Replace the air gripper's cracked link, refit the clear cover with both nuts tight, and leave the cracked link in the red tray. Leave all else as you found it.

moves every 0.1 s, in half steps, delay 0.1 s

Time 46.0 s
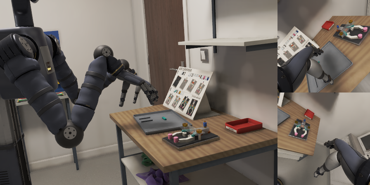C512 R491566519500600500600500506096t515488623i521606624m504606625r487607622l472604602e434578476 L500590623500600500400500494096t515512623i521394624m504394625r487393622l472396602e407580637

hold
B501500497
B504500490
B508500480
L503500498 B512500470
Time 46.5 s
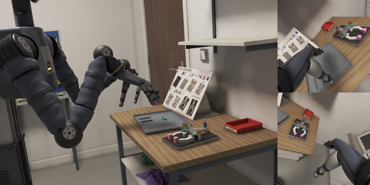C512 R491566517500600500600500504096t515488623i521606624m504606625r487607622l472604602e434578475 L502590621500600500400500496096t515512623i521394624m504394625r487393622l472396602e409580637

R502502496 B516499460
B519499451
L502500496 B522499445
R501500497 B525499439
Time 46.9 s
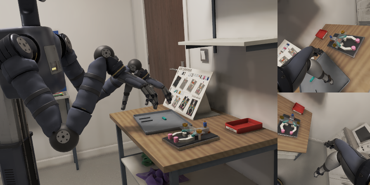C512 R494566499500600500599500489096t515488623i521606624m504606625r487607622l472604602e431578466 L521590600500600500401500511096t515512623i521394624m504394625r487393622l472396602e432580630

L501500497 B527498431
B529498425
B531498423
B532498422
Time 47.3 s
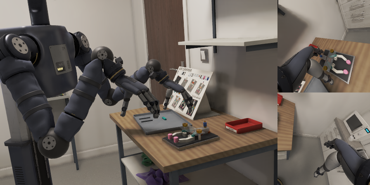C512 R494566473500600500595500468096t515488623i521606624m504606625r487607622l472604602e425578455 L542590566500600500405500533096t515512623i521394624m504394625r487393622l472396602e461580614

B532497419
B532497419
B532498422
B531498425
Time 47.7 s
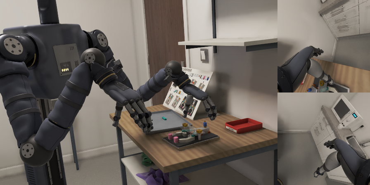C512 R487566445500600500584500446096t515488623i521606624m504606625r487607622l472604602e415578444 L555590523500600500416499554096t515512623i521394624m504394625r487393622l472396602e489580589

B529498427
B527498431
B525498439
B522499446
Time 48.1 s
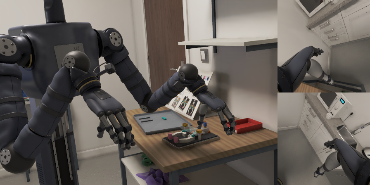C512 R475566422500600500571500429096t515488623i521606624m504606625r487607622l472604602e405578436 L559590485500600500429499571096t515512623i521394624m504394625r487393622l472396602e508580563

B519499454
B515499461
B512499470
R499498503 L501498504 B508499481
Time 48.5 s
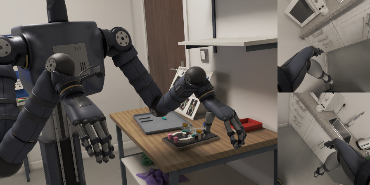C512 R467566412500600500562500422096t515488623i521606624m504606625r487607622l472604602e400578434 L557590464500600501438499578096t515512623i521394624m504394625r487393622l472396602e514580550

B504499491
R502498503 L501500504
hold
hold
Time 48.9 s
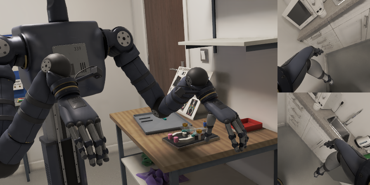C512 R466566410500600500561500420096t515488623i521606624m504606625r487607622l472604602e398578433 L557590460500600500440499580096t515512623i521394624m504394625r487393622l472396602e517580545

hold
hold
hold
hold
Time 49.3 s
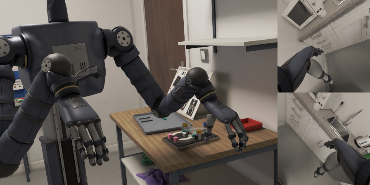C512 R466566409500600500561500420096t515488623i521606624m504606625r487607622l472604602e398578433 L557590460500600500440500580096t515512623i521394624m504394625r487393622l472396602e517580545

B500500500
hold
Li501500500r500513502l500503502
Li502500500m501500500r501546492l502524507
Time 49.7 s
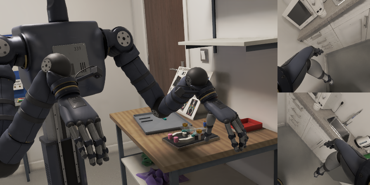C512 R465566410500600500561500420096t515488623i521606624m504606625r487607622l472604602e398578433 L557590460500600500440500580096t515512623i521394624m504394625r487396622l472396603e517580545

Li502500500m502500500r502561468l506556494
Lr502548450l507560465
Lr502520459l504536454
Ll501508468
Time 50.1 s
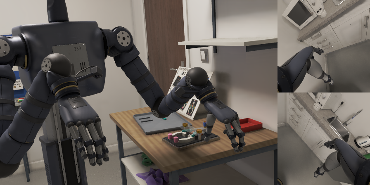C512 R465566410500600500561500420096t515488623i521606624m504606625r487607622l472604602e398578433 L557590460500600500440500580096t515512623i523394624m506394625r490460576l479462574e517580545

Ll500499486
Lt500499501i500503501m500502500r500500494l501499494
L490502517500502500500t500490501i500513501m500510500
L475504538500506500500t500488501i500514501m500512500
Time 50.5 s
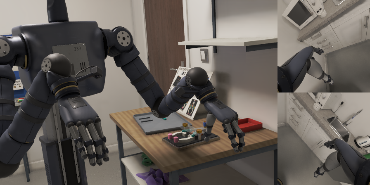C512 R466566409500600500561500420096t515488623i521606624m504606625r487607622l472604602e398578433 L556590462500600500440500580095t515509624i523400626m506397625r490460567l479461560e516580546

L458506567500510500500t500485501i501511500m500512500
L444508589500512500500t500487500i501510500m500512500
L437510600500516500500t500487500i500511500m500512500
L435510604500516500500t500489500i500511500m500512500
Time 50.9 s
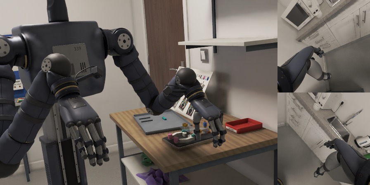C512 R466566410500600500561500420096t515488623i521606624m504606625r487607622l472604602e398578433 L547592476500600500446500584065t515493624i524414626m506412625r490460566l479461559e511581560

L438512605501520502500t500495500i500504500m500505500e435472621
L441512605501526502500t500497500i500503500m500505500e430456622
L454514611503542501500t500501500m500501500e445430629
L472514616503562501500t500495499i500504499m500504499r500499499e465404627
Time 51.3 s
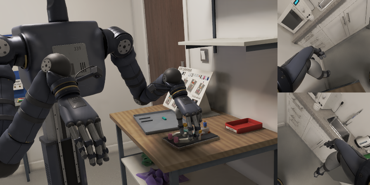C512 R465566410500600500561500420096t515488623i521606624m504606625r487607622l472604602e398578433 L534594499500600500462500593049t515485624i524421626m506421625r490460566l479461559e497575587

L496514612501578502500t499500500i500501500m501500500r500499500e499396602
L516512603501590502500t500494500i500503500m500504500r500500499e531408568
L534510590500598500500t500500501i500499500m500500501r500500501e561430533
L547508580498600501500e580444508
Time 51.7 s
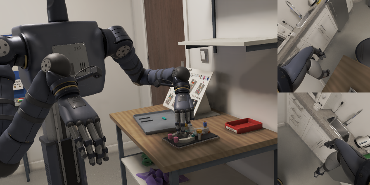C512 R465566410500600500561500420096t515488623i521606624m504606625r487607622l472604602e398578433 L534597523501600501522499598043t515482624i524424625m506424625r490460566l479461559e496555609

L550508575501602502500t500502500m500499500e593452491
L552508573501604502500
L552508573501604502500
L552508573503602501500
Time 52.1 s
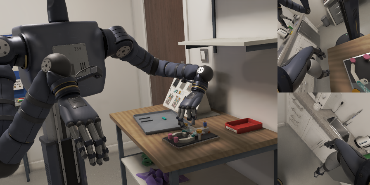C512 R466566410500600500561500420096t515488623i521606624m504606625r487607622l472604602e398578433 L544598539500600499583500555046t515484625i524423625m506423625r490460567l479461559e513544608

L550508575503602501500
L550508575503602501500e566442472
L544506565503590498500e549446479
L535504551503570498500
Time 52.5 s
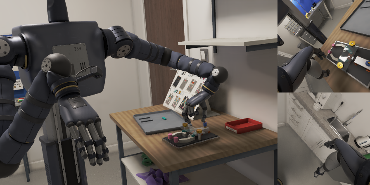C512 R466566410500600500561500420096t515488623i521606624m504606625r487607622l472604602e398578433 L556600555500600499597500477046t515484624i524423625m506423625r490460567l479461559e531529602

L522504533503542501500
L509502513503516501500
L502500503
hold
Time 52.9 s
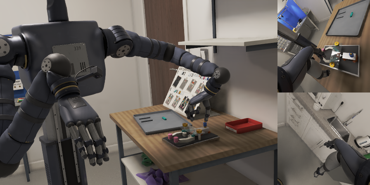C512 R466566410500600500561500420096t515488623i521606624m504606625r487607622l472604602e398578433 L559600560499600500591500459046t515484624i524423625m506423625r490460567l479461559e533527601

hold
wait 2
L499516503500494500500t500498500m500501500r500500499
L500532507499486498500t500499500i500501500
L500540510499482498500
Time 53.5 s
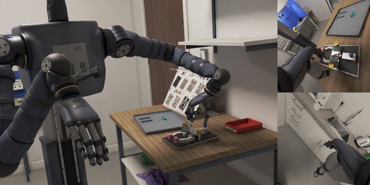C512 R465566410500600500561500420096t515488623i521606624m504606625r487607622l472604602e398578433 L559603560500600500593500462045t515483624i524423625m506423625r490460566l479461559e533527601

L500542510500482500500
L499540506500488500500
L499534503500494500500t500496500i500504500m500504500
L500526500t500495500i500505500m500505500
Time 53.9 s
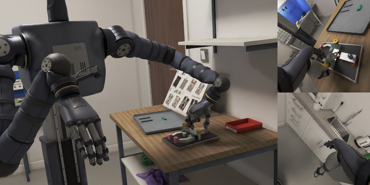C512 R466566410500600500561500420096t515488623i521606624m504606625r487607622l472604602e398578433 L559612562500600500596500473042t515482625i524425625m506425625r490460566l479461559e532531600

L500518500t500495500m500505500
Lt500495500i500504500m500505500
L500502500t500496500i500504500m500505500
Lt500496500i500504500m500505500
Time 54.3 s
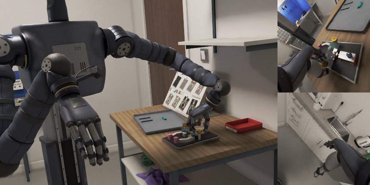C512 R466566410500600500561500420096t515488623i521606624m504606625r487607622l472604602e398578433 L559615562500600500596500473030t515476625i524430625m506432625r490460566l479461559e532532599

L499500498t500495500i500504500m500505500
Lt500495500i500504500m500505500
Lt500495500i500504500m500505500
Lt500498500i500504500m500500499
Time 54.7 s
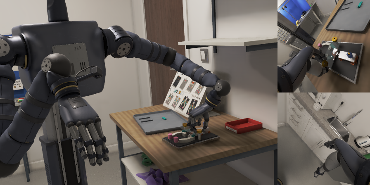C512 R465566410500600500561500420096t515488623i521606624m504606625r487607622l472604602e398578433 L559615562500600500596500473021t515471625i524435625m506436626r490460566l479461559e532532599

Lt499500499i500504500m500500499
Li500505500
Lt500492498i499502499m500505499
L500500500499498498500t501485497i499504498m500508498r500500497l500500497
L500500500499486498500t501484496i499505498
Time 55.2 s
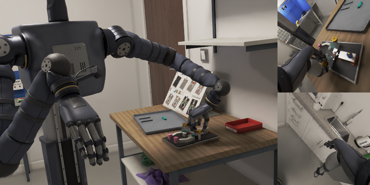C512 R466566410500600500561500420096t515488623i521606624m504606625r487607622l472604602e398578433 L559615562500600500596500473018t515470624i524437625m506436626r490460565l479461558e532532599

L500498500500472500500t501486496r500500497
L500498500501454502500i499506498m500508497r500500497l501499498
L500500500500434500500l501499498e470518520
L499500498500414500500m499509496r500500497l500499498
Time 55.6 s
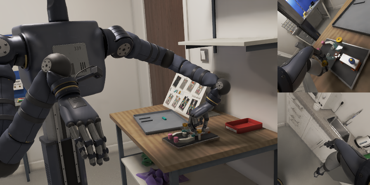C512 R466566410500600500561500420096t515488623i521606624m504606625r487607622l472604602e398578433 L559615562500600500600500507017t515469624i524438625m507436626r490460561l479460555e528535602

L500498500500400500500t502486496r500500497l500500498
L500498500499396498500t502484495i498507498m499510496l500500498
L502500499499394498500t501482494i498508497r500499498l500499498e413532535
L502500499500394500500i498509497m500511496r500499498l500499498
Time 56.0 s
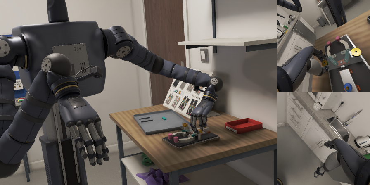C512 R466566410500600500561500420096t515488623i521606624m504606625r487607622l472604602e398578433 L558615562500600500574500567017t516468624i524437625m506436626r490460559l479459553e516541608

L502498499500394500500e395540520
L503498498500394500500r499499499e385550508
L503500498499392498500
L503498498501392497500e387546487
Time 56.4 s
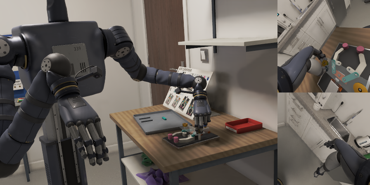C512 R465566410500600500561500420096t515488623i521606624m504606625r487607622l472604602e398578433 L558615562499600500493500600017t517469624i523437625m506436626r490459557l478459551e488551612

L504498499502394499500r500498499e392554469
L504500499500394500500
L504498499499394498500e412558441
L504498499501398497500
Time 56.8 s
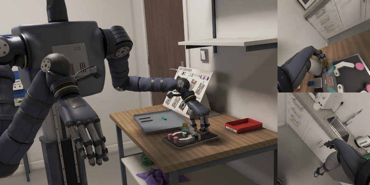C512 R465566409500600500561500420096t515488623i521606624m504606625r487607622l472604602e398578433 L558615562499600499430500572017t517469624i523437625m506437626r490457556l478458551e471559607

L506498501502400499500t498483494i499509497e445576404
L506500501503398501500e466568403
L506500501503396501500e492550423
L504498502503394501500e518534452
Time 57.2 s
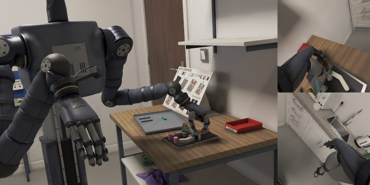C512 R465566409500600500560500420096t515488623i521606624m504606625r487607622l472604602e398578433 L558615561499600499400499494017t516470624i524439625m506438625r490457556l478459551e458576585

L504498502503392501500t499481494i499506498m499508496e546528471
L504500502503392501500e573524482
L502500503503392501500e592520486
L503498505503392501500e591528456
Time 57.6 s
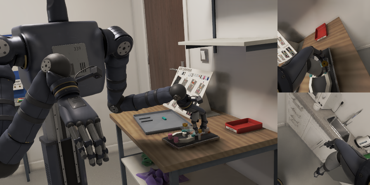C512 R465566409500600500561500420096t515488623i521606624m504606625r487607622l472604602e398578433 L558615561501600498435499424017t515470624i524439624m506437625r490457556l478459551e471582580

L503498505502394503500
L503496505501404502500e556540365
L502496503503418501500t503480494i499504499e539532329
L499498503502436503500e533516342
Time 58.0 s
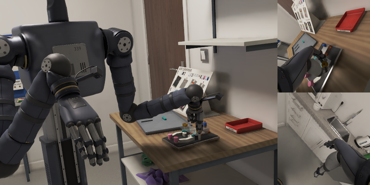C512 R466566409500600500561500420096t515488623i521606624m504606625r487607622l472604602e398578433 L559615561502600499500499400017t512471624i523441624m505438625r490457556l478459551e482590553

L498498501502454503500t504482495i499502499m500507497e534502386
L498498501502470503500t501493498i500501499m500503499e525496430
L498500501501482502500t499501500i500501500m500499500
L499498503500498500500t499502500i500499500m500498500e503498486
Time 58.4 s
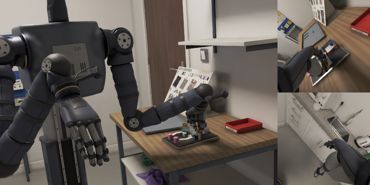C512 R466566409500600500561500420096t515488623i521606624m504606625r487607622l472604602e398578433 L559615561500600500525499403019t513472624i524440624m506437625r490457556l478459551e487589536

L498496501500514500500t499503500i500497500m500497500
L499496498501536502500t500503500i500496500m500496500
L500498500502558499500t501509499i500488501m500490500r500502503l500500502
L501498502502580499500t502509499i500487501m500490500r500503504l500501503e435504590
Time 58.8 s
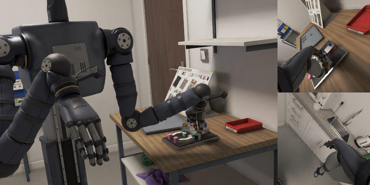C512 R466566409500600500561500420096t515488623i521606624m504606625r487607622l472604602e398578433 L559614562500600500507500400026t512476625i524436624m506433625r490457556l478459551e485590537

L498498501500598500500t502506500r500500505l501502506e425494625
L497500499500608500500i500495500m501496500r500501503
L499500498500610500500r500500502l500500503e428464629
L501500497500610500500t501500500r500500502l500500502
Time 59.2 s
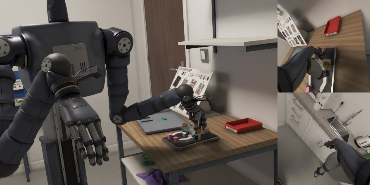C512 R465566410500600500561500420096t515488623i521606624m504606625r487607622l472604602e398578433 L559614562500600501431501427045t514483624i524424625m506423625r490459562l479460557e466586566

L501498497497610499500r500500502l500500502
L499498498497610499500r500500502e477412648
L499500498497610499500r500500502
L500500500497608499500r500500502e529384635
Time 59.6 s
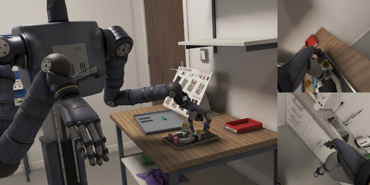C512 R465566410500600500561500420096t515488623i521606624m504606625r487607622l472604602e398578433 L558614562500600501400500491045t515483624i524424625m507423625r490459564l478460559e461575589

L500498500497604499500
L500498500497592499500r500501501
L501500502497578499500e587378572
L501500502498570501500e576416538
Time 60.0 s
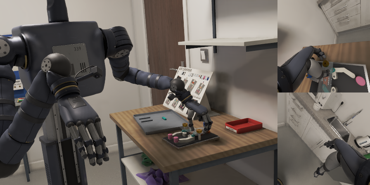C512 R465566410500600500561500420096t515488623i521606624m504606625r487607622l472604602e398578433 L558614562500600501420500559045t515483624i524424625m507423625r490460566l478460559e472548616

L503500501500570500500e552474509
L504500499499574498500e529530485
L502498499499578498500e524560472
L500498500500588500500e538568460
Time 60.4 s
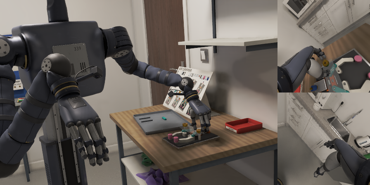C512 R465566410500600500561500420096t515488623i521606624m504606625r487607622l472604602e398578433 L559614562501600500469500595045t515483624i524424625m507423625r490460566l478460559e485544617

L500500500501600502500e567544464
L502500499501608502500
L502500499501610502500
L501500502502610499500
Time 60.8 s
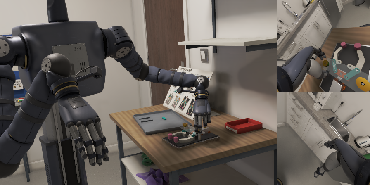C512 R465566410500600500561500420096t515488623i521606624m504606625r487607622l472604602e398578433 L559614561500600500535500594045t515483624i524424625m507423625r490460566l478460559e497549612

L499500503502610499500
L498500501503610501500e598452470
L500500500503608501500t500498500i500501500m500501500e594442468
L501500502503600501500t500495500i500504500m500505500
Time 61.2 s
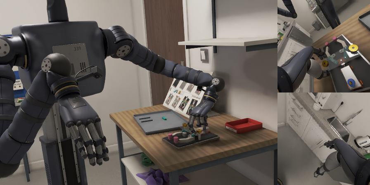C512 R465566410500600500561500420096t515488623i521606624m504606625r487607622l472604602e398578433 L559614561501600500592499538045t515483624i524424625m507423625r490460566l478460559e518541606

L501500502500586500500
L498500501500566500500t500495500i500504500m500505500
L498500501500548500500t500496500i500504500m500505500
L500500500501528502500t500496500i500504500m500505500
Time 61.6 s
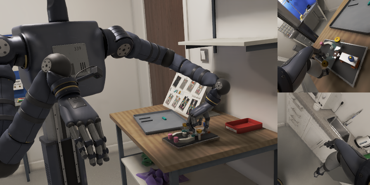C512 R465566410500600500561500420096t515488623i521606624m504606625r487607622l472604602e398578433 L559615562501600500597499477033t515477624i524429625m507429625r490460566l478460559e531532600

Lt500496500i500504500m500505500
L500502500t500496500i500504500m500505500
Lt500496500i500504500m500505500
Lt500495500i500504500m500499500
